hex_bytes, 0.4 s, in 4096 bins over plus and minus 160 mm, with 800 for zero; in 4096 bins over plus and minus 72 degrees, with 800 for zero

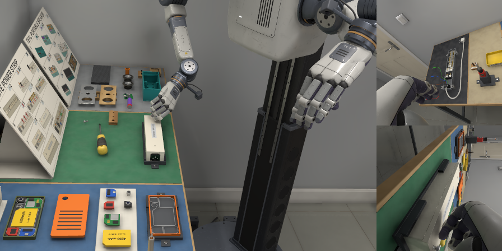R -58 795 1452, -74 66 -9, 12 0 -99, 8, tips 18 30 106, 18 64 107, 6 43 74, -9 40 66, -21 40 59. L 284 380 771, 0 100 0, 78 0 62, 96, tips 15 12 123, 21 -106 124, 4 -106 125, -13 -107 122, -28 -104 102. Base. Camera 846, 5 49 87, 100 -10 0

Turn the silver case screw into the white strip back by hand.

8157FC805800A7E800E9B800800800800800800800800800800800800800800800800800800800800800000800800800800800800800800800800800800800800800800800800
